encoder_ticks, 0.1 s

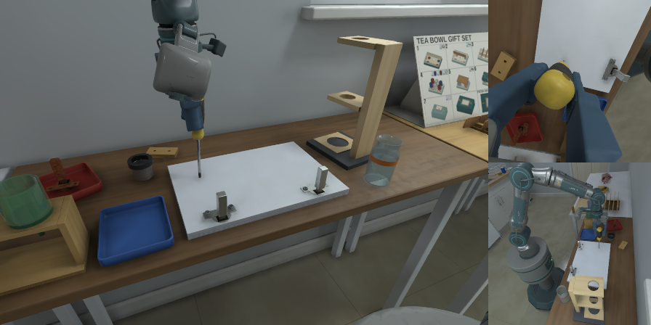R joints -7 22 98 -5 60 -71, 561 47 161, 1 -7 -100, -98 17 -2, 32. Torso joints 55. Base. Camera 88 210 378, 73 -43 -53, -50 -86 1
1969,2298,3165,1996,2730,1242,32,55,0,0,2048

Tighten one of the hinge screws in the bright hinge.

1978,2313,3179,2014,2703,1226,25,55,0,0,2048
